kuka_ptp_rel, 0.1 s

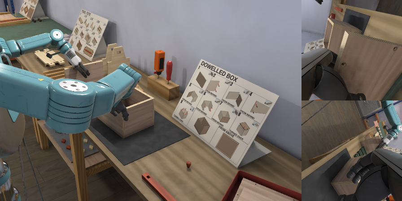R joints 79 39 -92 93 108 -48 -79, 466 -89 192, 32 12 -94, -41 91 -2, 37, tips 15 20 124, 21 73 125, 4 72 125. L joints 2 46 16 82 84 -72 -107, 429 484 121, 48 13 -87, -26 97 0, 35, tips 15 -22 124, 21 -72 125, 4 -72 125. Torso joints 459. Base. Camera 238 -962 739, 32 82 -48, 93 -36 1

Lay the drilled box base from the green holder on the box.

R: GRIP(37.1)
L: GRIP(30.1)
L: SET_thumb({thumb_x 0.0, thumb_y -2.0, thumb_z 0.0})
L: SET_index({index_x 0.0, index_y 2.5, index_z 0.0})
L: SET_middle({middle_x 0.0, middle_y 2.5, middle_z 0.0})
